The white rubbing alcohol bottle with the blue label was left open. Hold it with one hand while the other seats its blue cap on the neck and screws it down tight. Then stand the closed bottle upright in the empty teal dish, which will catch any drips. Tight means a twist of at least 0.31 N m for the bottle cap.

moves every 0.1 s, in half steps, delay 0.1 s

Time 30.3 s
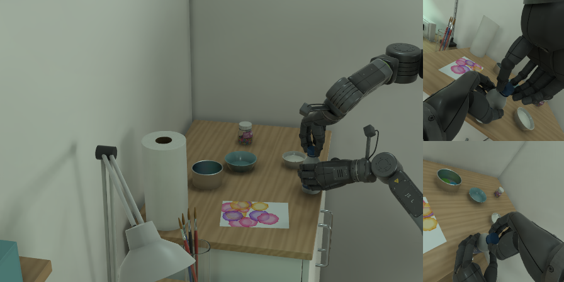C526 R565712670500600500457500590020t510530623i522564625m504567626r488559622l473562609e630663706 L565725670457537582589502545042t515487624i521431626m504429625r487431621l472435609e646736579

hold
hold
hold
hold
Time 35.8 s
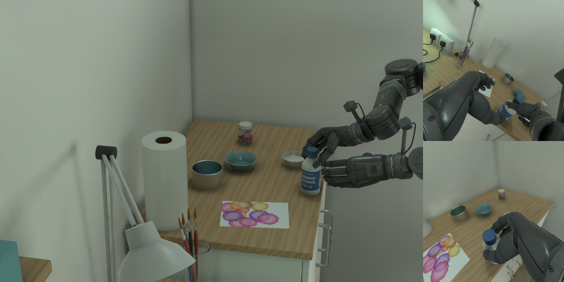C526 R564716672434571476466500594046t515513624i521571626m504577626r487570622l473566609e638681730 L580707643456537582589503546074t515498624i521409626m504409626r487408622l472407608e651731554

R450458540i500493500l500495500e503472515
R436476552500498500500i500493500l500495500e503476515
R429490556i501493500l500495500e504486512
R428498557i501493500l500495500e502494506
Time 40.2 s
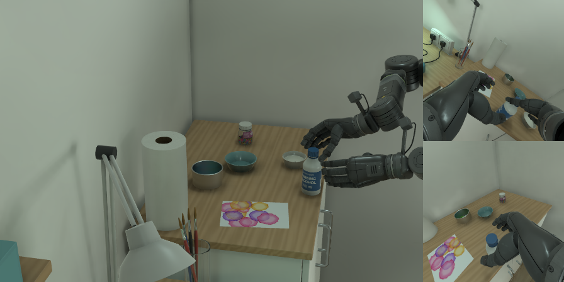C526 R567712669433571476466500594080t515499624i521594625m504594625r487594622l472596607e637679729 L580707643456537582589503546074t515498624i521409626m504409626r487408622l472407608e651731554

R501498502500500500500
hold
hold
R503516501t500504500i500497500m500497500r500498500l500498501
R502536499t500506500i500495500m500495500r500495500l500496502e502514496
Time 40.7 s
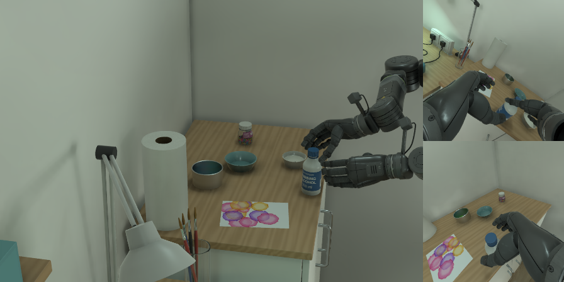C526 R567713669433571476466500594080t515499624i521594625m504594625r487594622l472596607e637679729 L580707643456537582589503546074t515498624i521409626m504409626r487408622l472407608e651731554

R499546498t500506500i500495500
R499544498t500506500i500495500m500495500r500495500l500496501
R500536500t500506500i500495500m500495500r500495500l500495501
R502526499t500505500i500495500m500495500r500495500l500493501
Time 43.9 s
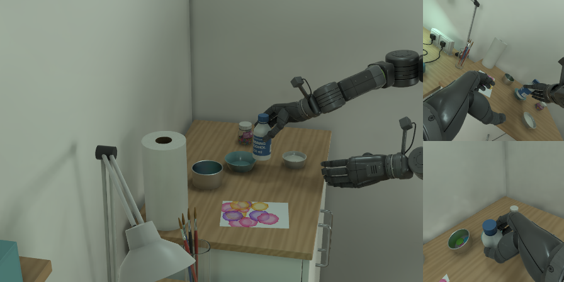C526 R531711696434571475465500594042t516519624i521575625m503576625r487571621l472572609e637675730 L580708643456537582589503546074t515498624i521409626m504409626r487408622l472407608e651731554

R446500542e490498471
R460506533
R472506522
R485506513
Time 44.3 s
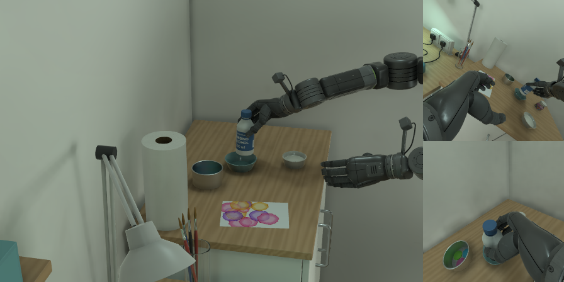C526 R521712704434571474464500593042t515519624i521575625m503576625r487571621l472572609e635675724 L580708643456537582589503546074t515498624i521409626m504409626r487408622l472407608e651731554

R493504507
R499500503
hold
hold
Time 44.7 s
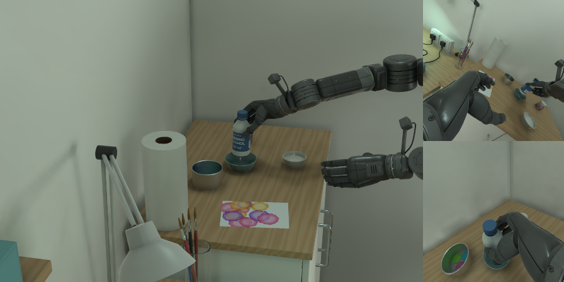C526 R519713706434571475464500593042t515519624i521575625m503576625r487571621l472572609e634676722 L580707643456537582589503546074t515498624i521409626m504409626r487408622l472407608e651731554

hold
R503510501
R503524501502500499500
R503532501
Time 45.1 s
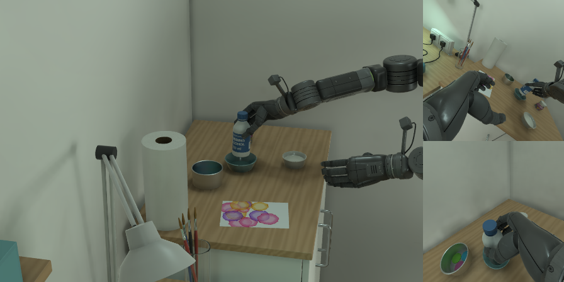C526 R519715706434571475464500593042t515519624i521575625m503576625r487571621l472572609e634676721 L580707643456537582589503546074t515498624i521409626m504409626r487408622l472407608e651731554

R501532502502500499500
R503530501
R503524501
R503518501
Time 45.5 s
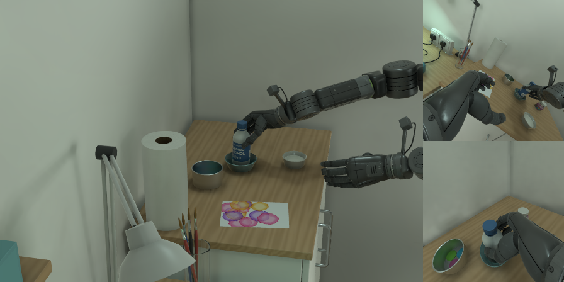C526 R519723706435572475464500593042t515519624i521575625m503576625r487571621l472572609e634681719 L579707643456537582589503546074t515498624i521409626m504409626r487408622l472407608e651731554

R503514501
R503506501
hold
hold
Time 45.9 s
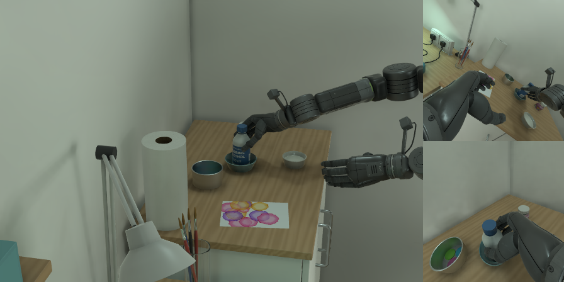C526 R519724706434571475464499593042t515519624i521575625m503576625r487571621l472572609e634681718 L580707643456537582589503546074t515498624i521409626m504409626r487408622l472407608e651731554

Rt500527493i500485497m501490497r501497500
R503500501t500509498i500495499m500496499r500499500
Rt500499500i500501500m500501500r500501500l500501500
Rt500499500r500501500l500502500
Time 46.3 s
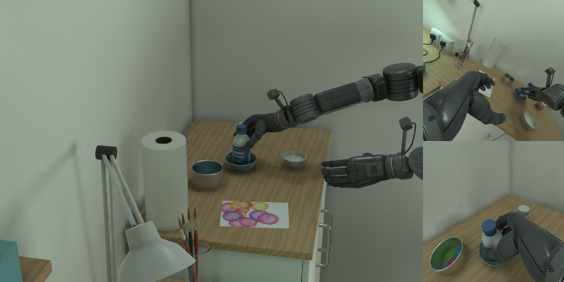C526 R519724706435572476464499593045t516517624i521576625m504577625r487572621l472572609e634681718 L580707643456537582589503546074t515498624i521409626m504409626r487408622l472407608e651731554

Rt500499500i500502500m500502500r500502500l500503500
Rt500499500i500502500m500502500r500503500l500503500
Rt499495500i499506500m500506500r500508500l500507500
Rt499489500i499512500m500510500r500513500l500514500
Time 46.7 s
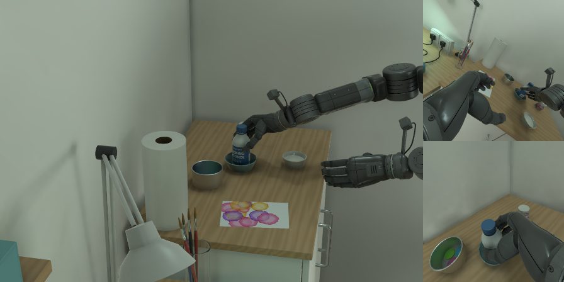C526 R519725706435572475464500593049t516515624i521578625m504580625r487574621l472576609e634682718 L580707643456537582589503546074t515498624i521409626m504409626r487408622l472407608e651731554

Rt499486500i500515500m500514500r500516500l501514499
R504494502t500488500i500512500m500512500r500515500l501511498
R513480505i500505500m500506500
R521464510i500501500l500504499e509480538
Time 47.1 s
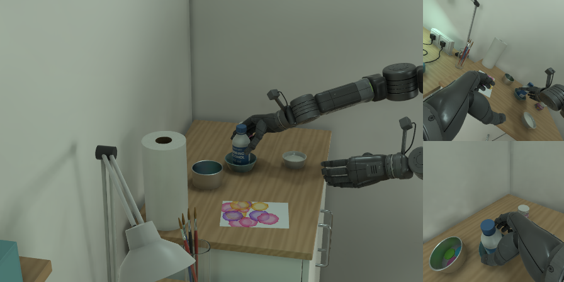C526 R520723706435572475464500593080t515500624i521595625m504595625r487594622l473593608e634681720 L579707643456537582589503546074t515498624i521409626m504409626r487408622l472407608e651731554

R528450512l500503499e513472547
R532440512e514470549
R535426512t500501500e517466549
R535414512e516460545
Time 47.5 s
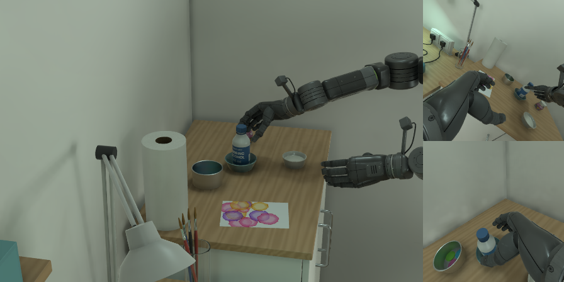C526 R525713708435572476465499594081t515499624i521594625m504595625r487595622l473595607e636677728 L580707643456537582589503546074t515498624i521409626m504409626r487408622l472407608e651731554

R530410511e515458536
R526414509e511462526
R521426505e507466517
R515442504
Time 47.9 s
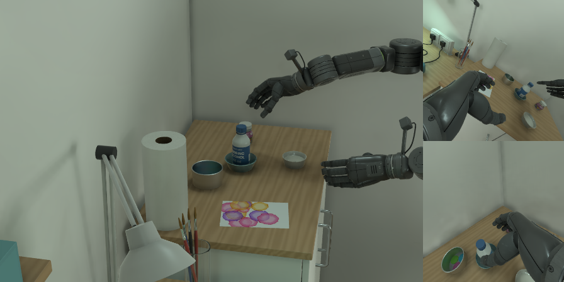C526 R531695710434571476465499594080t515499624i521594625m504595625r487595622l473595607e640668736 L580708643456537582589503546074t515498624i521409626m504409626r487408622l472407608e651731554

R508468502
R504488502
hold
hold
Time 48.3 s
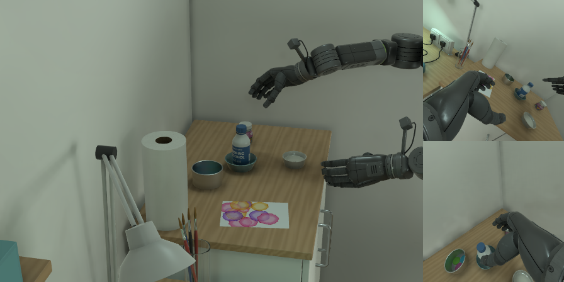C526 R532690711435572475464500593080t515500624i521594625m504595625r487595622l473595607e641665738 L580707643456537582589503546074t515498624i521409626m504409626r487408622l472407608e651731554

hold
hold
hold
hold
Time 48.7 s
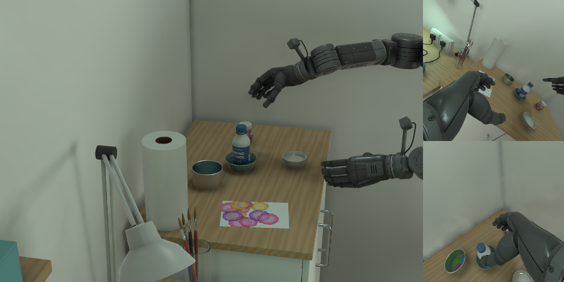C526 R532690711435572475464500593080t515500624i521594625m504595625r487595622l473595607e641665738 L580707643456537582589503546074t515498624i521409626m504409626r487408622l472407608e651731554

hold
hold
hold
hold
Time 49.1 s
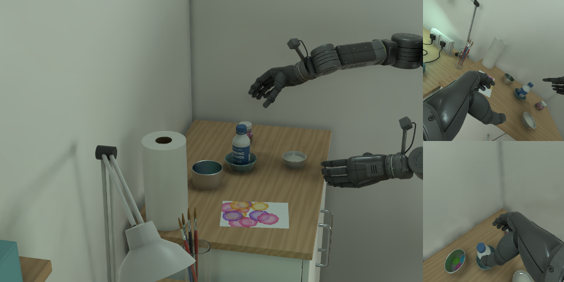C526 R532690711435572475464500593080t515500624i521594625m504595625r487595622l473595607e641665738 L580707643456537582589503546074t515498624i521409626m504409626r487408622l472407608e651731554

done
